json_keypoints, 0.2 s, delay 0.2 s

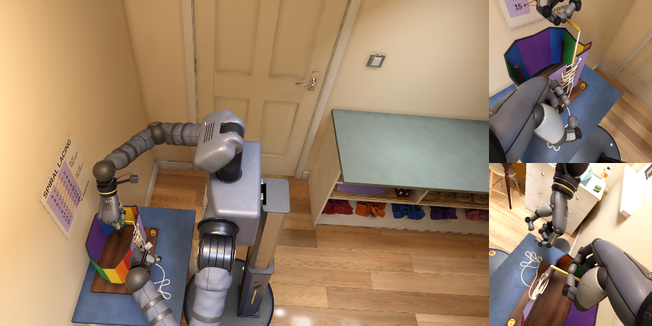R 429 25 390, -16 -9 -98, -2 100 -9, 0, tips 18 38 106, 19 52 108, 7 44 64, -10 43 58, -22 41 52. L 310 106 306, -46 -48 -75, -86 47 22, 10, tips 18 -30 107, 18 -66 108, 6 -44 74, -10 -40 66, -21 -39 60. Base. Camera 46 649 1600, -4 -61 -79, -100 -3 7
{"right": {"points": [447.6, 35.2, 507.9, 429.0, 14.5, 390.8, 428.7, 34.5, 389.0], "thumb": [17.7, 38.0, 106.0], "index": [19.4, 52.0, 108.1], "middle": [6.8, 44.1, 64.2], "ring": [-9.9, 42.6, 57.5], "little": [-21.8, 41.0, 52.1]}, "left": {"points": [364.9, 162.7, 396.0, 297.4, 112.4, 309.2, 322.6, 98.6, 302.6], "thumb": [17.5, -30.0, 106.8], "index": [17.7, -65.7, 108.0], "middle": [6.2, -43.5, 74.2], "ring": [-9.8, -40.1, 66.1], "little": [-21.3, -39.0, 59.6]}, "base": [0.0, 0.0, 0.000]}

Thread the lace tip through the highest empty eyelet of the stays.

{"right": {"points": [447.7, 35.3, 507.9, 429.1, 14.6, 390.7, 428.7, 34.5, 389.0], "thumb": [18.4, 41.1, 104.8], "index": [19.4, 49.0, 105.8], "middle": [6.8, 44.1, 64.1], "ring": [-10.0, 41.9, 58.1], "little": [-21.6, 41.0, 52.0]}, "left": {"points": [368.4, 175.9, 404.9, 298.5, 97.5, 345.5, 321.3, 91.1, 333.1], "thumb": [17.0, -31.4, 106.3], "index": [17.5, -63.1, 107.5], "middle": [6.1, -43.0, 74.5], "ring": [-9.8, -40.2, 65.8], "little": [-20.9, -39.4, 59.3]}, "base": [-0.1, 0.0, 0.000]}
